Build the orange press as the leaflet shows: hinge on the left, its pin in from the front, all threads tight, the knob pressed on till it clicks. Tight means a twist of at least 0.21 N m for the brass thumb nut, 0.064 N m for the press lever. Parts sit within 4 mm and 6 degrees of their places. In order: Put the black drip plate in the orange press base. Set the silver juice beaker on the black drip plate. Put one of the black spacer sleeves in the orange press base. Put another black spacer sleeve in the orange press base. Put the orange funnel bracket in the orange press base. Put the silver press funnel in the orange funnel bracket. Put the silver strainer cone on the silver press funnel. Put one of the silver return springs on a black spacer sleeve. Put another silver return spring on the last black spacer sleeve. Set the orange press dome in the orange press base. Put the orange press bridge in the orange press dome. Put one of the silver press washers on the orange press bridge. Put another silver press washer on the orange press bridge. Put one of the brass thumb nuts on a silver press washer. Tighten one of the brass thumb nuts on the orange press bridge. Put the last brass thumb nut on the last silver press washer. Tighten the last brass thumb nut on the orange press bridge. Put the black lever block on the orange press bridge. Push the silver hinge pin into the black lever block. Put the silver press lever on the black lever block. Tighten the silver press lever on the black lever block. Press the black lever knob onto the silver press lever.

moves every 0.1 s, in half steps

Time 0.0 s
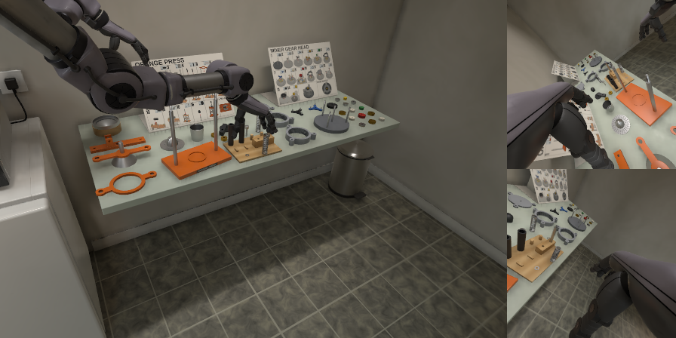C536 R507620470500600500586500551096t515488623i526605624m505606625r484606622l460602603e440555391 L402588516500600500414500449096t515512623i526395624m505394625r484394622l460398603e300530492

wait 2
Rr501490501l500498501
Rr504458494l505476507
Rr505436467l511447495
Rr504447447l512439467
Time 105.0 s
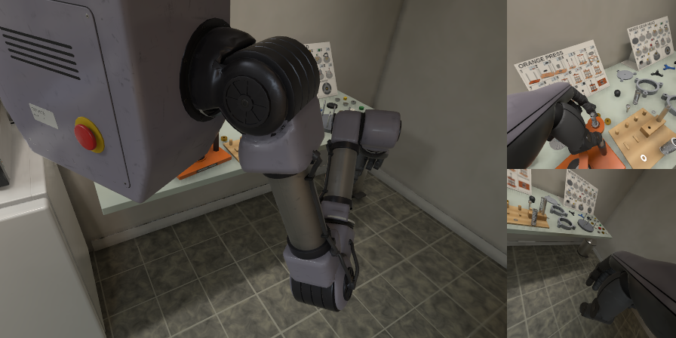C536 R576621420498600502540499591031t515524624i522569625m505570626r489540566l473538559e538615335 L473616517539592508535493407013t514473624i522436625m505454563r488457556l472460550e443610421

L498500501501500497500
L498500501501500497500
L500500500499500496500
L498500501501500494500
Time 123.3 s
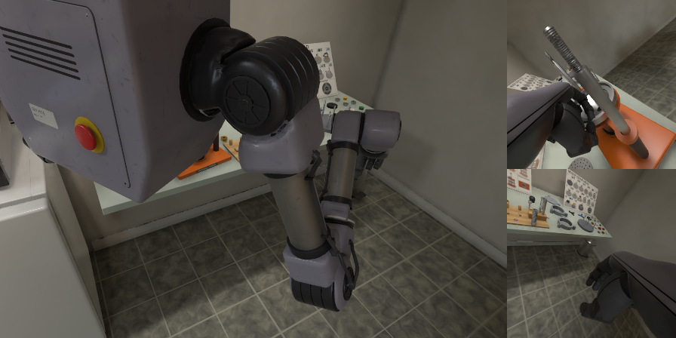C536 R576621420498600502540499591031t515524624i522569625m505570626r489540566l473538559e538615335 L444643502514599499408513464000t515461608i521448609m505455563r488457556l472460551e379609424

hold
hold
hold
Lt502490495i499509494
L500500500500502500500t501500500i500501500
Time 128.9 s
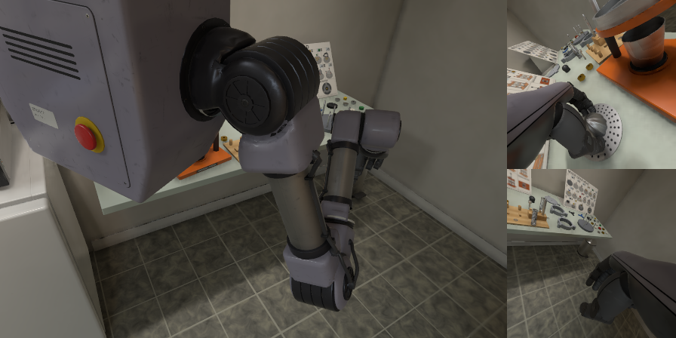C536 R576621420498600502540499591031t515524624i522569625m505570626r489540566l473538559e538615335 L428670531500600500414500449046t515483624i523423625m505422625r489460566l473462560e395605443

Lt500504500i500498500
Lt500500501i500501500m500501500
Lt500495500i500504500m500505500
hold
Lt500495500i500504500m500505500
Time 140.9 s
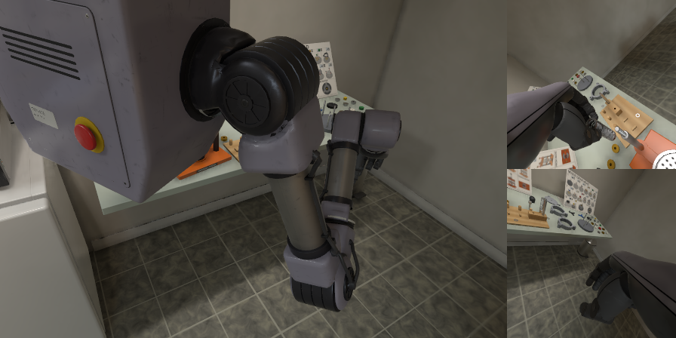C536 R576621420497600502540499591031t515524624i522569625m505570626r489540566l473538559e538615334 L475606527503600503406504467014t515468624i522439625m505440625r488457555l472460551e431596453

L411442461499508498500
L414442452499510498500
L424446440499510498500
L429448430499510498500
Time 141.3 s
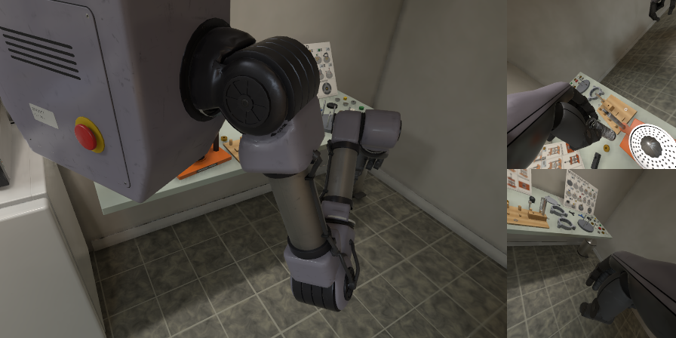C536 R576621420497600502540499591031t515524624i522569625m505570626r489540566l473538559e538615334 L458594516505600505404506474014t515468624i522439625m505440625r488457555l472460551e409598453

L431454423497508499500
L435462418495508503500
L444474420495508503500
L450482423495508503500
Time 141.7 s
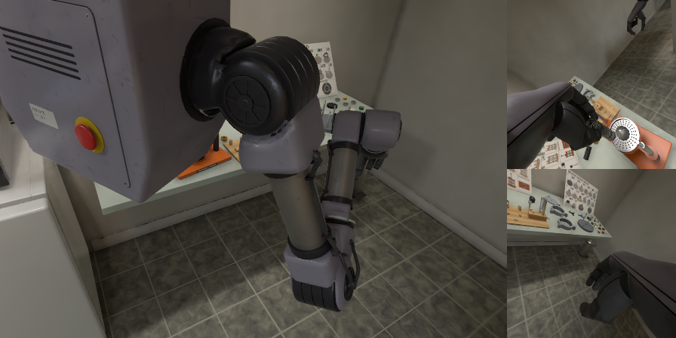C536 R576621420497600502540499591031t515524624i522569625m505570626r489540566l473538559e538615334 L445587499502600504402503479014t515468624i522439625m505440625r488457555l472460551e380593451

L463490434493506504500
L474494447492504503500
L486498468494502502500
hold
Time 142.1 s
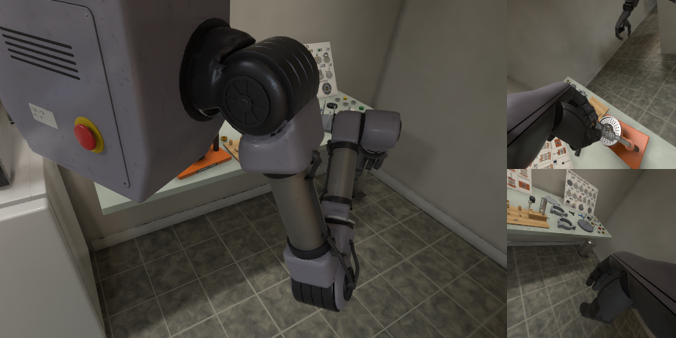C536 R576621420497600502540499591031t515524624i522569625m505570626r489540566l473538559e538615334 L440586489499600500402499482014t515468624i522439625m505440625r488457555l472460551e360581448

hold
L501498502499500498500
hold
hold
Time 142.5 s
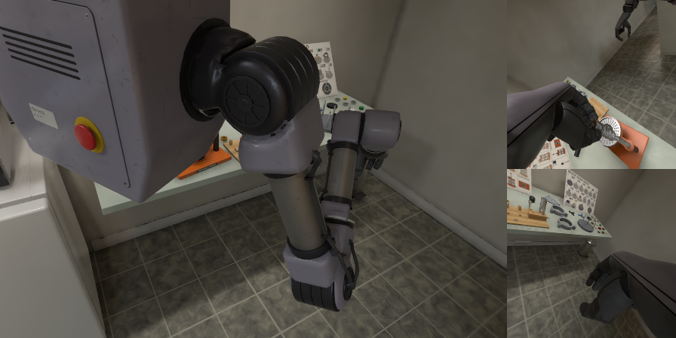C536 R576621420497600502540499591031t515524624i522569625m505570626r489540566l473538559e538615335 L440585489500600500402500482014t515468624i522439625m505440625r488457555l472460551e359580448

L502504499502500499500
L501510497505502497500
L498520497
L497528499
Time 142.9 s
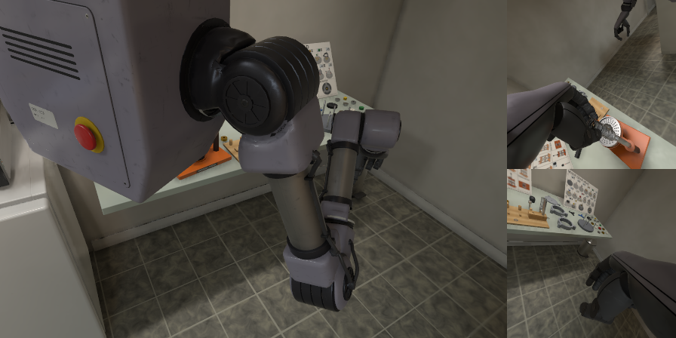C536 R576621420497600502540499591031t515524624i522569625m505570626r489540566l473538559e538615335 L440588488501600502402501483014t515468624i522439625m505440625r488457555l472460551e356579446

L500532500
L502530499
L500524500500498500500
L500520500
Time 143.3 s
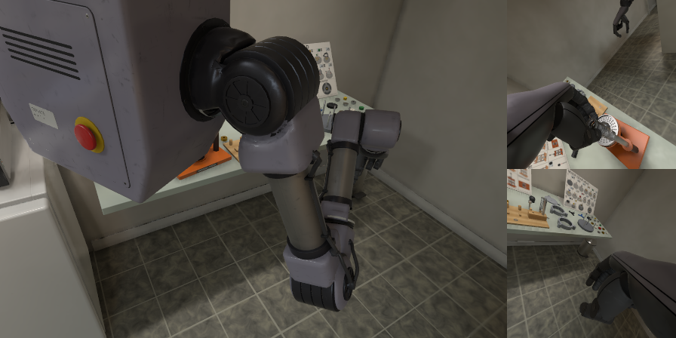C536 R576621420498600502540499591031t515524624i522569625m505570626r489540566l473538559e538615335 L440594488501600502402502482014t515468624i522439625m505440625r488457555l472460551e357583443

L500518500
L500514500
L501508502
hold
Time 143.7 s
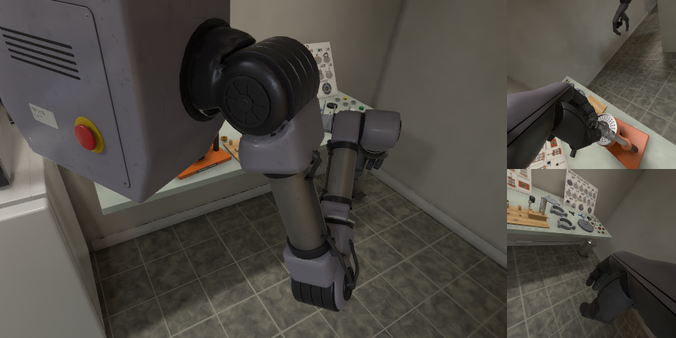C536 R576621420498600502540499591031t515524624i522569625m505570626r489540566l473538559e538615335 L440597489501600502402502482014t515468624i522439625m505440625r488457555l472460551e358585441

L500500500
hold
L500504500
L500524500
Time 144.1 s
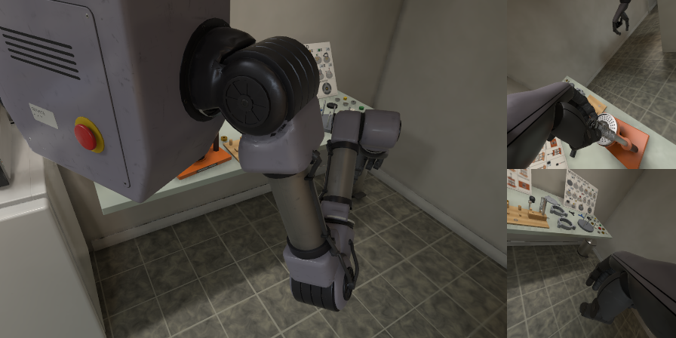C536 R576621420498600502540499591031t515524624i522569625m505570626r489540566l473538559e538615335 L440598489501600502402502482014t515468624i522439625m505440625r488457555l472460551e358586441

L499546498
L499560498
L500564500
L501564502
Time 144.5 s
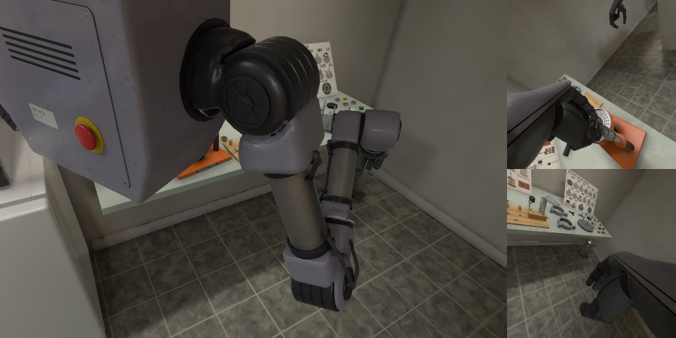C536 R576621420498600502540499591031t515524624i522569625m505570626r489540566l473538559e538615335 L440611489502600502402502482014t515468624i522439625m505440625r488457555l472460551e361593435

L502562499i499509497m500512494l500499500
L501552497
L500536500
L498526501
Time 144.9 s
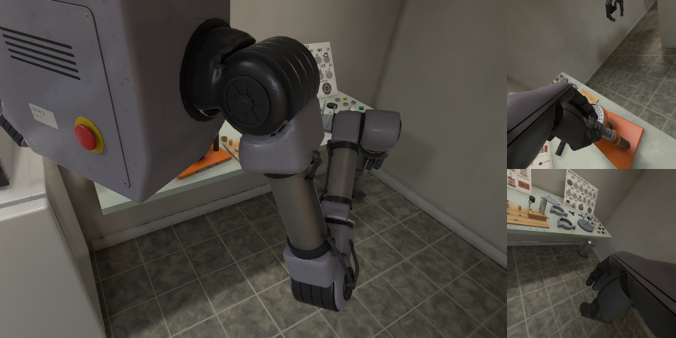C536 R576621420498600502540499591031t515524624i522569625m505570626r489540566l473538559e538615335 L440621488502600502402502482014t515469624i522439625m505440625r488457555l472459551e366600428

L500518500
L500510500
hold
hold
hold
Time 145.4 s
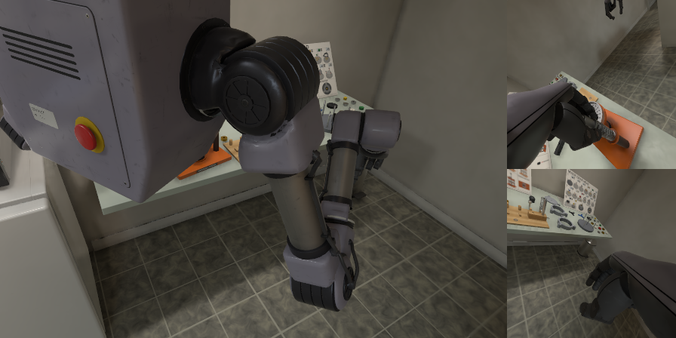C536 R576621420498600502540499591031t515524624i522569625m505570626r489540566l473538559e538615335 L440623488501600502402502482014t515469624i522439625m505440625r488457555l472459551e367602427

L500500500500502500500t501485496i499507498m500509496
Lt500495499i500502499m500503499
Lt500501500i500499500m500499500
hold
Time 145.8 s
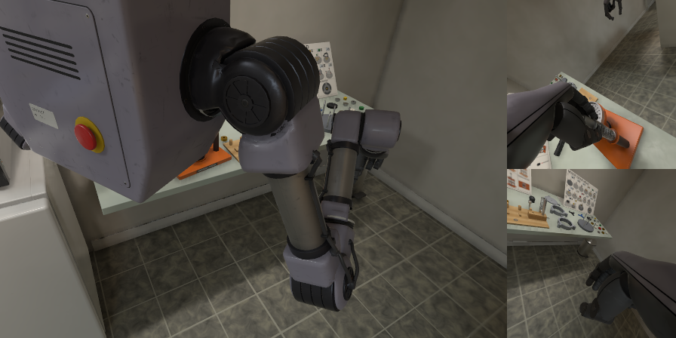C536 R576621420498600502540499591031t515524624i522569625m505570626r489540566l473538559e538615335 L440623488501600502401502483017t515470625i522438625m505439625r488457555l472459551e367602427

Li500499500m500499500
Lt500500499i500499500
Lt500503500i500497500m500497500
Lt500507500i501493500m500492500r500501503l500501502
